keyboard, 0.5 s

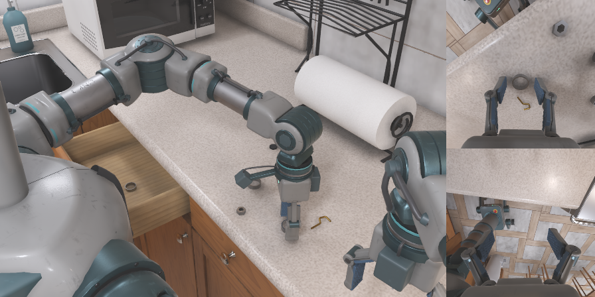R 190 481 328, 0 100 0, 69 0 -72, 96. L 114 645 640, 0 100 1, -4 -1 100, 54. Base. Camera 1573, -2 59 81, 100 3 0

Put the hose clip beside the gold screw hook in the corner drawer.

L> x32
